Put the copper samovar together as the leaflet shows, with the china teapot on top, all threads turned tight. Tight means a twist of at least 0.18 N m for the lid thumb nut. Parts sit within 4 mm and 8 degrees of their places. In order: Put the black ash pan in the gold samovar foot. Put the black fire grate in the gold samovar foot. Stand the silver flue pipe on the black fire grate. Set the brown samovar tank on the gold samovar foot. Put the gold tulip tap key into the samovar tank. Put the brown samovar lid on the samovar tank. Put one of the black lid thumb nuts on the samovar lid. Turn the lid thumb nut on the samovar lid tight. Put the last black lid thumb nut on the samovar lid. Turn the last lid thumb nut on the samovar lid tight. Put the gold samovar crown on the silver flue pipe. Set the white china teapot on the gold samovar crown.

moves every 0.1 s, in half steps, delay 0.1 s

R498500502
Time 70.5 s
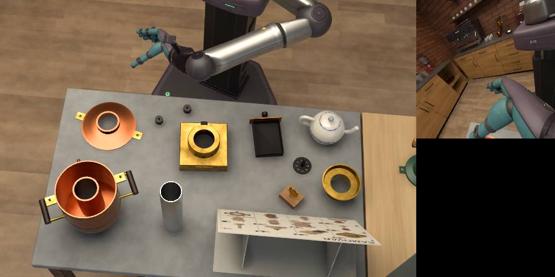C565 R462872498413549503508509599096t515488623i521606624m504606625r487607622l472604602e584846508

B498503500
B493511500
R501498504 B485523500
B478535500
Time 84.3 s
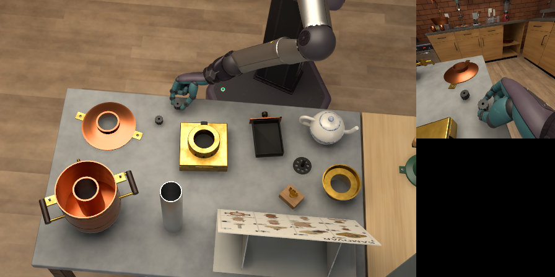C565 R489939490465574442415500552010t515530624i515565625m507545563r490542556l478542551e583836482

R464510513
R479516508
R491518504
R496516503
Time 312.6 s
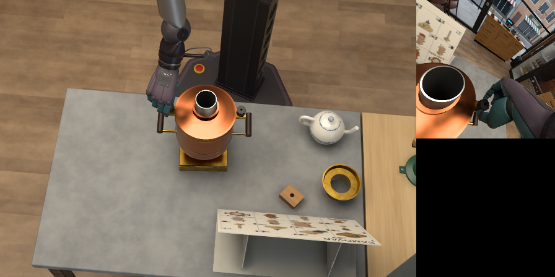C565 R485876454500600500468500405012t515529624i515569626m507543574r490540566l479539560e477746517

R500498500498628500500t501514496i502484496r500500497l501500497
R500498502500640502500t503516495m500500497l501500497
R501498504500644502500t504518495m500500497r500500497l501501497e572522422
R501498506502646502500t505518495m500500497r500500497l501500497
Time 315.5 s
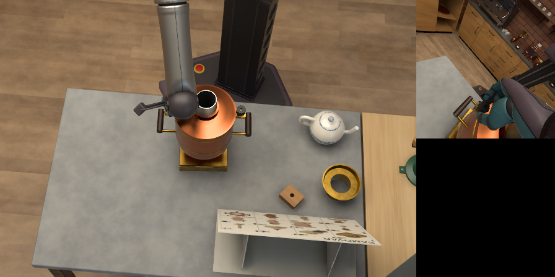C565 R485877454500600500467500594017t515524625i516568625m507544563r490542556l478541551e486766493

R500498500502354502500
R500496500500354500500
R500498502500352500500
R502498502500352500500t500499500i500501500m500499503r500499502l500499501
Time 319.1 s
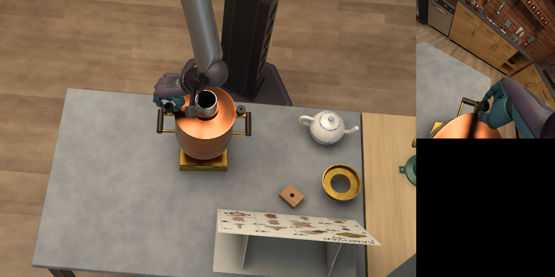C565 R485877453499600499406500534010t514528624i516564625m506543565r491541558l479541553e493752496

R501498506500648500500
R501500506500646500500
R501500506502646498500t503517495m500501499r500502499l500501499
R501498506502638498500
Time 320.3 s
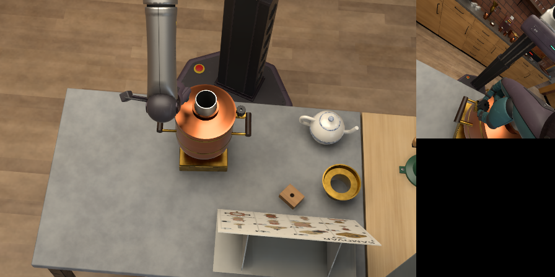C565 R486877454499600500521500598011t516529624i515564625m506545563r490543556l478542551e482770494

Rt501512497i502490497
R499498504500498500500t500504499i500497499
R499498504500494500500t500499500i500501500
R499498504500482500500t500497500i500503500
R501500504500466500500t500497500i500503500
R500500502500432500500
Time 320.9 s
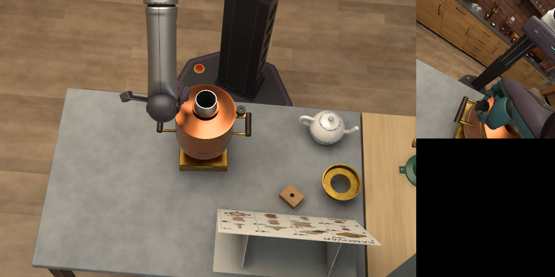C565 R486876454499600500518500598014t516526624i515566625m506545563r490543556l478542551e482770494

R500500502500400500500i500501500
R500498502500374500500t500499500m500499502r500499502l500499501
R498498502500360500500i500501500m500499506r500498504l500498504
R500496500500356500500m500498507r500499503l500499503
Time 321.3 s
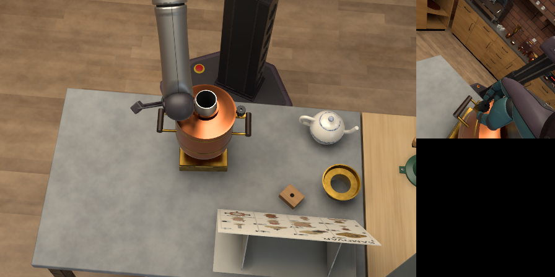C565 R485877454500600500476500597017t516525624i515568625m506545563r490543556l478542551e486766493

R498498500500354502500m500499507r500499506l501498505
R500498500502354502500m500500502r500499505l501500503
R502498500502354502500m500500502r500500504l500500503
R502498502502354500500m500500502r500500502l500500503
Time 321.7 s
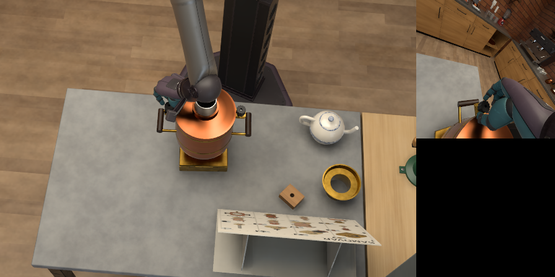C565 R485877454499600500416500554017t516524624i515569625m506543571r490541562l478539556e490757494

R502498502500354500500r500500502l500500502
R503498504500354500500m500500502
R505498503500354500500m500501502l501500501e470458558
R505498505502354498500t499500500
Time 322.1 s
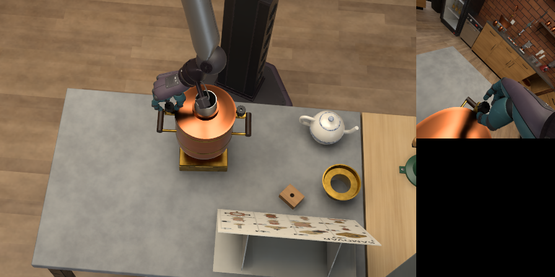C565 R485877453499600500402499480017t516524624i515569625m507543572r490541565l478540559e491748500

R503498508502356498500
R503500508500362498500l500499500
R501500508500376498500e406516598
R499500508500412500500
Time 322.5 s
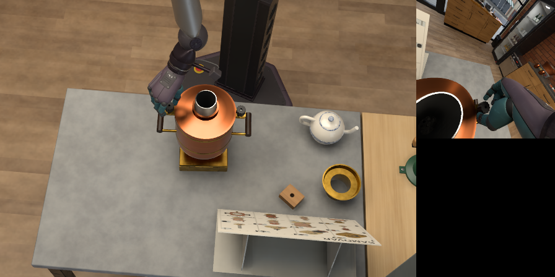C565 R486876453499600501443500418018t515523624i515569625m507544574r490541565l479539559e483744510

R497498507498448500500
hold
Rr500500501
hold
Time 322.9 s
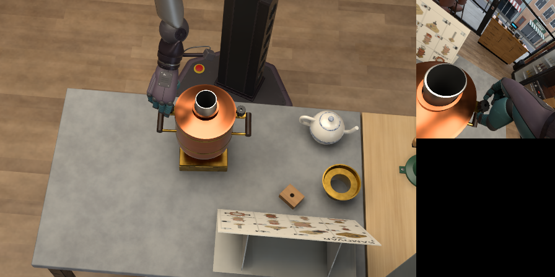C565 R486877454499600501478500402018t515524624i515569625m507544574r490541565l479539559e474747519

hold
Rt500505500i500497500
R498500502500502500500
R498500502500504500500t500505500i500497500
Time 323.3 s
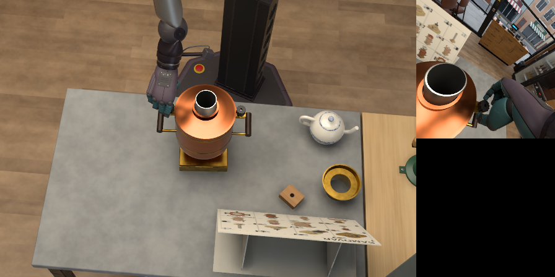C565 R486876453499600500479500402017t515524624i515569625m507544574r490540566l479539559e473747520

R498498502500506500500t500499500i500496500
R500498500500518500500t500499500
R500498500500538500500i500496500
R500500502500572500500t500505499i500498499
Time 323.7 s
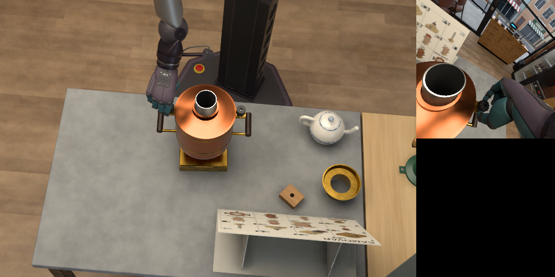C565 R485876453499600500476500403014t515526625i515565625m507544574r490540566l479539559e474747520

R500500502500604500500t501512497i501493498m500500498r500500498l500501498e581486417
R501498504500628500500t502518495i502488496m500500497r500500497l501500497
R501498504500640502500t504518495i502488496m500500497l501501497e582506414
R501498504500644502500m500500497r500500497l501501497
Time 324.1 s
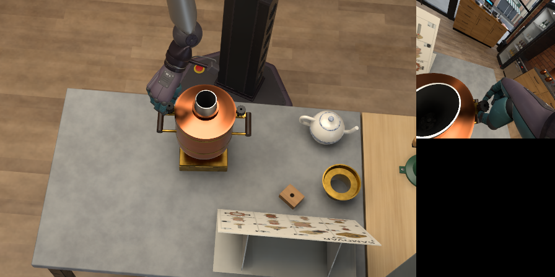C565 R485877453501600500430500429011t513527624i516563625m507544572r490540564l479539557e487745506

R501498506500646502500m500500497r500500497
R501498506502648502500m500500497r500500497l500500498
R501498506502648500500t505517496m500500497r500500497l500500498
R501498506502648500500t506517496m500500497l500500498
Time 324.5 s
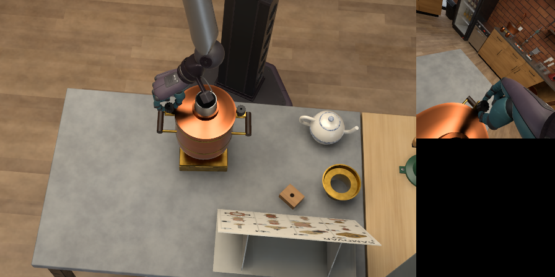C565 R485877453500600499401499487011t513527624i516562624m507544569r490540561l479540555e493748499

R503498506502648500500m500500497r500501497l500501498
R503498506502648500500
R503498504500648500500t506518495m500500497r500501498l500501499
R501498504500646500500
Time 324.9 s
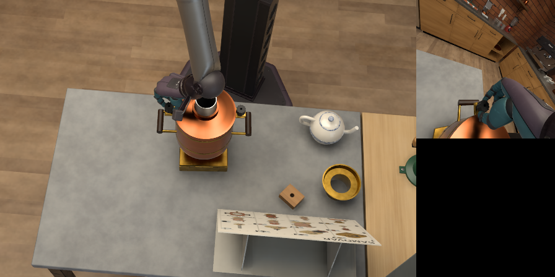C565 R485877454499600500420499560011t514527624i516562624m507544565r490541558l479541552e493757493

R501498504500646500500
R499498504500638498500i501489497m500501499r499501499l500501499
R499498504500624498500e447548520
R497498505500588498500
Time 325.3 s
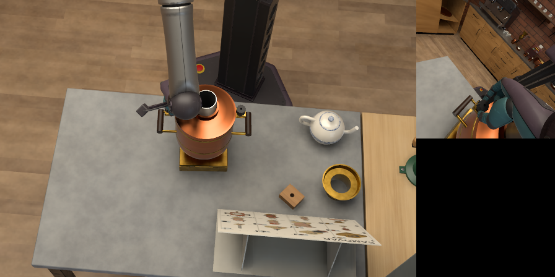C565 R486877454499600500483500598011t515528624i516563624m507544563r490542557l478542551e488766492

R497498505
hold
hold
hold
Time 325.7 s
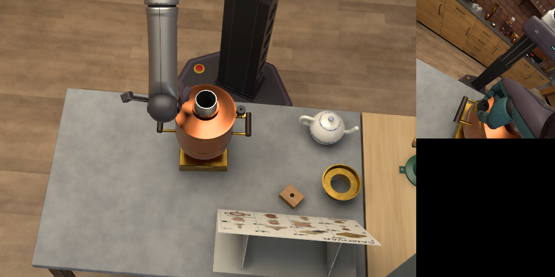C565 R486877454500600500520500598011t515528624i515563625m507545562r490542556l478542551e483770494

hold
R497498505500498500500t503512497i501491497
R497498505500494500500t501504499i500497499
R497498505500484500500t500499500i500501500
R497498505500466500500t500497500i500503500
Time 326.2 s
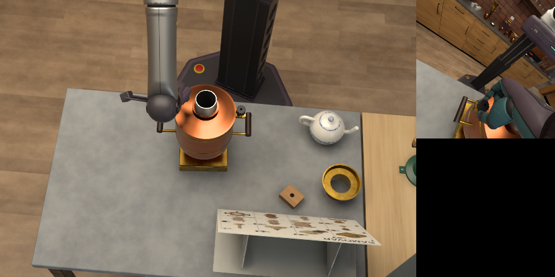C565 R486877454500600500520500598012t515528624i515564625m507545562r490542556l478542551e483770494

R497498505500432500500t500497500i500504500
R498500502500398500500
R498500502500374500500t501499500i500501500
R500498500500362502500
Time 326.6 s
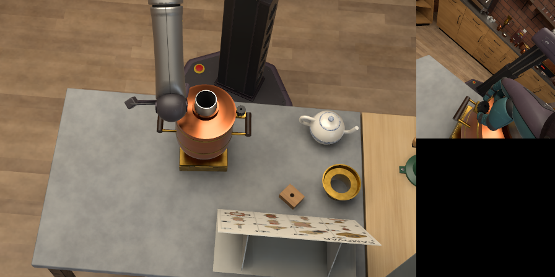C565 R485877454500600500492500600017t514524624i515568625m507545562r490542556l478542551e485768493

R500498500500356502500i500501500m500499504r500499502l501498502
R500496500500354502500m500499507l500499503
R500498500500354500500m500499507r500499506l500499502
R500498500502354500500m499500506r500499505l500499505
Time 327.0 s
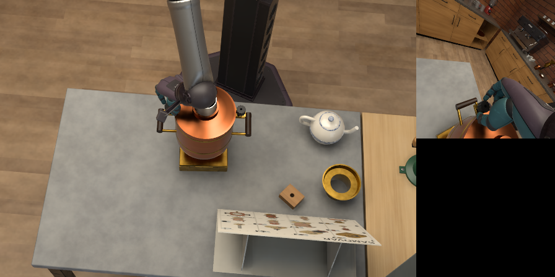C565 R485877454499600500428500569018t515524624i515568625m507544566r490541558l478541552e490760493

R500498502502354500500i500501501m499500502r500500503
R502498502500354500500m500500502r500500502l500500503
R503498504500354500500m500500502r500500502l500500502e484450549
R505498503500354500500
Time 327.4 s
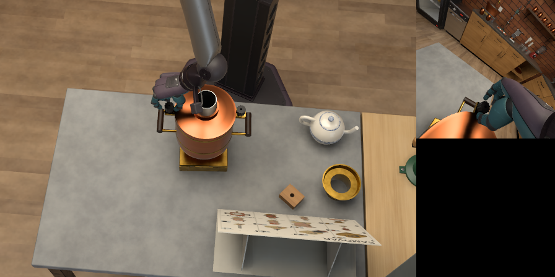C565 R485877453499600500400499499019t515523625i515570626m506544571r490541563l478540557e491750498

R505498505500354500500m500500502r500500502e447472570
R503498506502356498500
R503500508502362498500t499501500l501500501
R501500508500374498500
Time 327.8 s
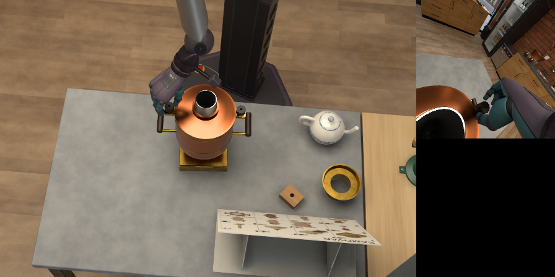C565 R485877453499600501435500424019t515523624i515570626m506543573r490541565l478540558e483745510

R499500508500410500500m500500501l501499501
R497498507498448500500
Rr500500501
hold
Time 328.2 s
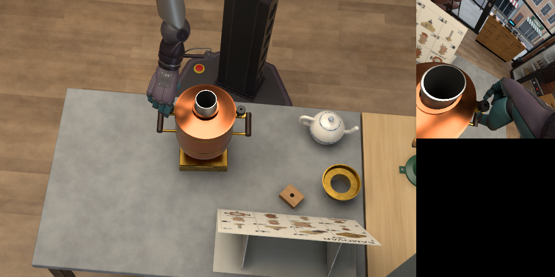C565 R485877454499600501476501403018t515524625i515570626m506543574r490541565l479539559e475746518

hold
hold
Rt500505500i500494500
hold
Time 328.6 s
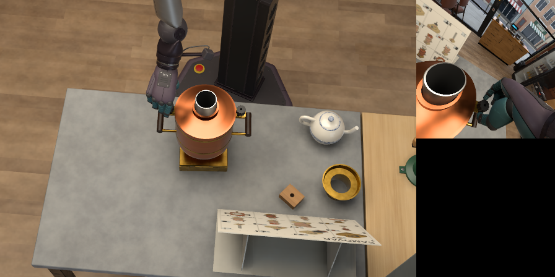C565 R485877453499600500479500402018t515524625i515570626m506543574r490541566l479539560e474747519

R502500502500502500500t500505500i500493500
R502500502500506500500t500500499i500493500
R502500502500518500500t500504499i500495499e512498486
R500500502500538500500t501510498i501490497m500500498r500500498l500500498
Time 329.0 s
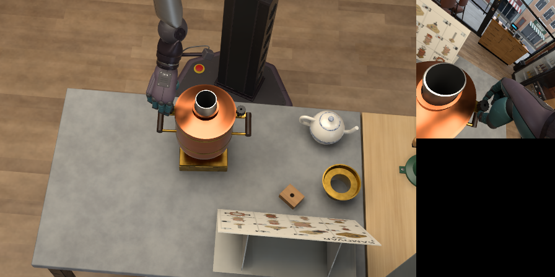C565 R485877453499600500478500402012t515527625i515564626m506543574r490541566l479539560e474747519

R501500504500572500500t502517496i502486495m500500497r500500497
R501498504500604500500t503518495i503484494l501500497e579486419
R501498504500628500500t503518495i503483494m500500497r500500497
R499498504500640502500i503484495m500500497r500500497l501501497e582506414
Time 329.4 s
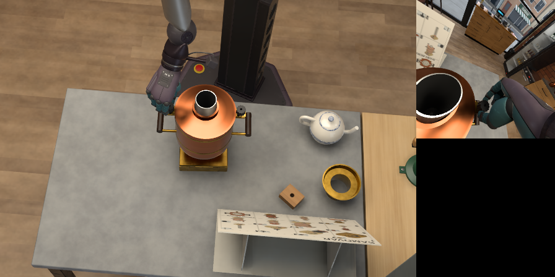C565 R485877453500600500444500417010t513528624i515562625m507544572r490540563l479539557e484745510

R499498504500644502500t504518495m500500497
R501498506500646502500m500500497r500500497l500500498
R501498506500648502500t505518495m500500497l500500498
R503500506502648500500
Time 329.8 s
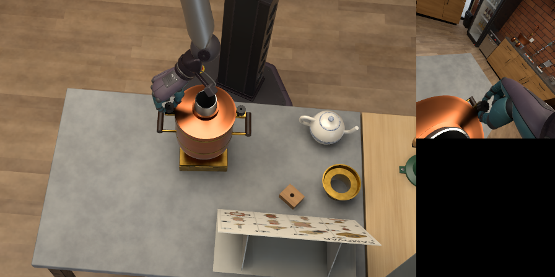C565 R485877453500600499405500468010t513527624i516562626m507544568r490540561l479540555e491747501

R503500506502648500500m500500497r500501497l500501498
R503498506502648500500
R503498504502648500500
R503500504500648500500t506519495i501485495m500501498r500501499l500501499
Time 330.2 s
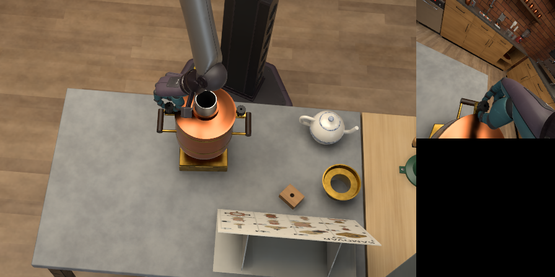C565 R485877454499600500410499543010t513527624i516562626m507544565r490541557l479540552e493755494

R503500504500648498500
R501500504500646498500
R500498502500638498500r499501499
R498498502500622500500
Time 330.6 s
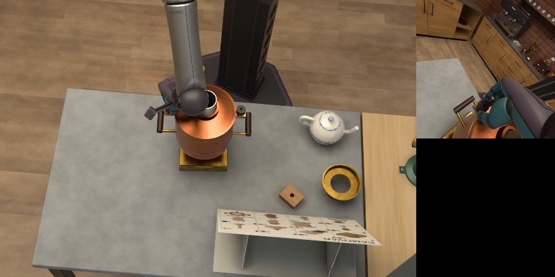C565 R486877454499600500465500594011t515527625i515562626m507545563r490542557l478541551e489764492

R498498502500586500500
R498498502500550500500
hold
hold
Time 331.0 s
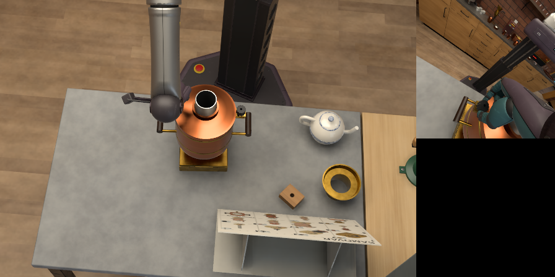C565 R486877454499600500517500599011t515527625i515562626m507545563r490542556l478541551e484769494

hold
R499498504500502500500
hold
hold
R498500502500498500500t502514496i502488496
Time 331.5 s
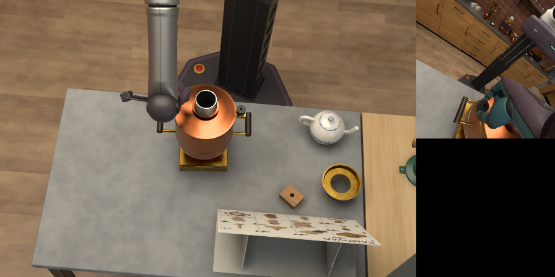C565 R486877454499600500521500598011t515527625i515562626m507545563r490542556l478541551e483769494

R498500502500494500500t501505499i501496499
R498500502500482500500t500499500i500501500
R498498502500466500500t500497500i499503500
R496498503500432500500t500495500i499505500
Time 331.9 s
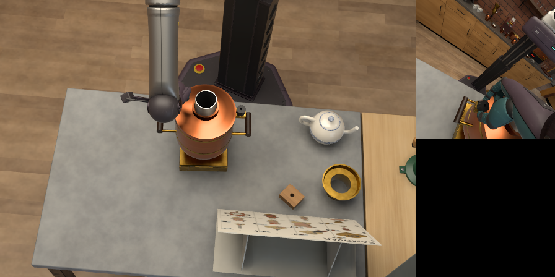C565 R486877454499600500516500599013t515526625i515564626m507545563r490542556l478541551e484769494

R498498502500400500500t500495500i500507500m500499505r500500503l500499502
R498498502500374500500t500497500i500505500m500499504r500499504l501498505
R500498502500360500500t500501500i500502500m500499508r500498507l500499504
R500498502502356500500m499500506r500500504
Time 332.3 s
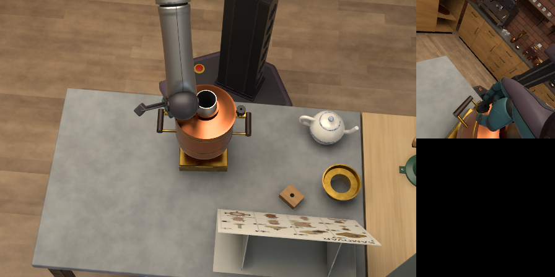C565 R485877454500600500467500594021t515521625i515571626m507544567r490542559l478540554e487766492

R500498500502354500500m499500506r500501503l500500502
R500498500500354500500m500500502r500500502
R500498500500354500500m500500502r500500502
R502498502500354500500l501500502
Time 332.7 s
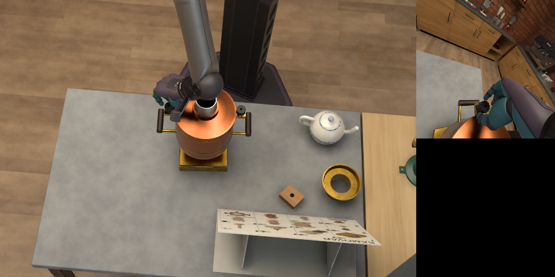C565 R485877454500600500411500545018t515523625i515571626m506543573r490541564l478540557e492757494

R502496502500354500500r500500501
R505498503500354500500r500499501
R505498503500354500500l500500501
R505498505500354500500r500499501e451472566
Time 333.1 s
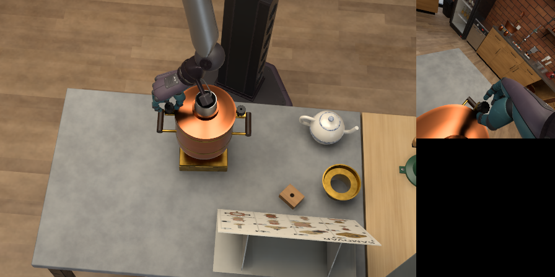C565 R485877453499600500404499471019t515523625i515571626m506543574r490541565l479540559e492748499

R505500507502356498500l500499501
R503500508502362498500
R501500508500374498500
R499498508500410500500
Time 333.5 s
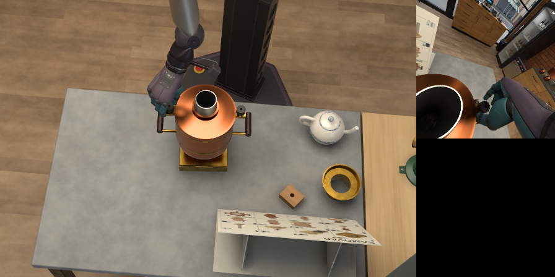C565 R486877453499600501450501413019t515523625i515571626m506543574r490540566l478539560e484744509

R497498507498448500500
hold
hold
hold
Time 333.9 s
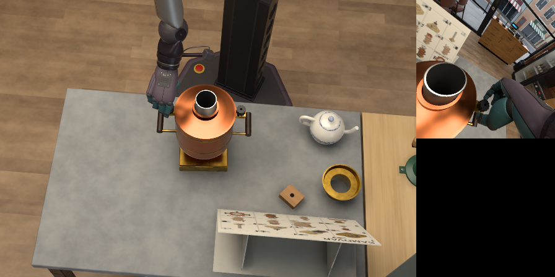C565 R485877453499600501478500402019t515523625i515571626m506543574r490540566l478539560e475746518

hold
Rt500506500i501492500
hold
R500498502500502500500t500506500i501492500
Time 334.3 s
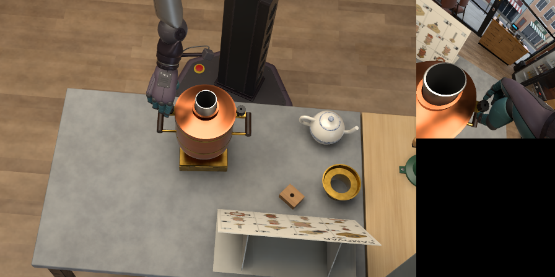C565 R485877453499600500479500402014t515526625i515567626m506543574r490540566l478539560e475746519

R500498502500506500500t500501499i500496499
R500500502500520500500t500507498i500491497r500500499l501500499
R500500502500538500500t501513496i502486495m500500497r500500497l501500497e529492468
R500500502500572500500t502517495i503483494
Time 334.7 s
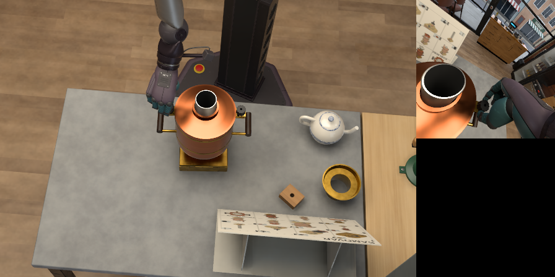C565 R485877453499600500474500403011t515528624i515564626m506543574r490540566l479539559e475746518

R500498502500604500500m500500497r500500497l501500497
R498498502500628500500i502484495m500500497r500500497l501501497e596492410
R498498502498640502500m500500497
R499498504500644502500m500500497r500500497l500500498
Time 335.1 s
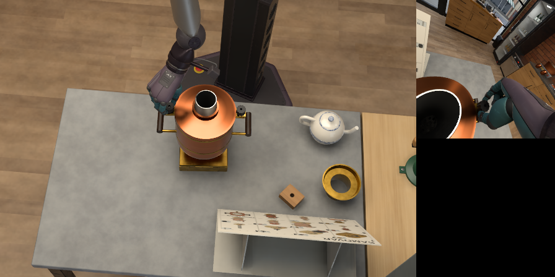C565 R485877453501600500430500429010t514527624i516562625m506544570r490540562l479539555e486744508

R501498506500646502500i502486495m500500497r500501497l500500498e548532437
R501498508502648502500
R503498508502648500500i502487496m500500497r500501497l500501498
R503498506502648500500
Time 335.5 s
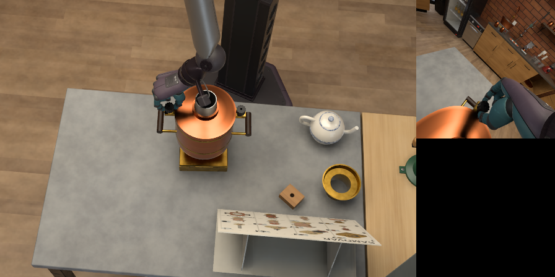C565 R485877453499600499400499497011t513527624i516561625m506544566r490541559l479540553e494748498

R503498506502648500500
R503498506502648500500t505518495m500501498r500501499l500501499
R503498506500646500500
R503498504500646498500
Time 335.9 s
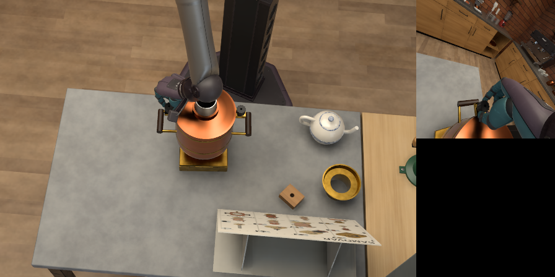C565 R485877454499600500426499567011t514527624i516562626m506544564r490541557l478541551e494757493

R501498504500646498500r499501499l500501500
R500498502500638498500
R500498502500624498500e441554521
R498498502500588500500
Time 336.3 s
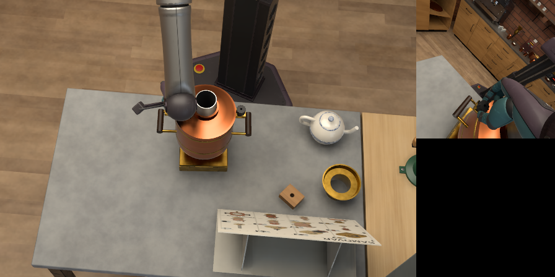C565 R486877454499600500491500600011t515527624i516562626m506545563r490542556l478542551e488766492

hold
R498498502500522500500
hold
hold
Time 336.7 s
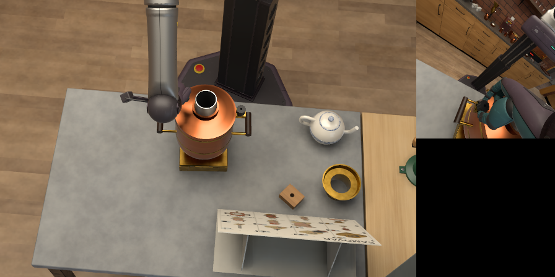C565 R486877454499600500520500598011t515527624i516562626m506545563r489542556l478542551e483770494

hold
R498498502500498500500t503513497i501489497r500501500
R498498502500494500500t501504499i500496499r500501500
R498498502500484500500t500499500i500501500r500499500
R498498502500466500500t500497500i500503500r500499500
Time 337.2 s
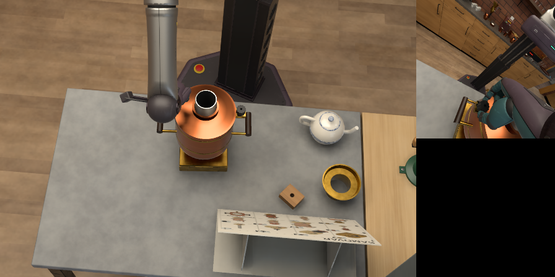C565 R486877454499600501520500598012t515527624i515563626m506545563r490543556l478542551e483770494

R498498502500432500500t500495500i500505500
R498500502500398500500t501495500i500507499m500500502r500498503l501498502
R498500502500374500500t501499500i500505500m500499507r500499506l500499503
R500498502500362500500i500502500m500499509r500499505l500499504
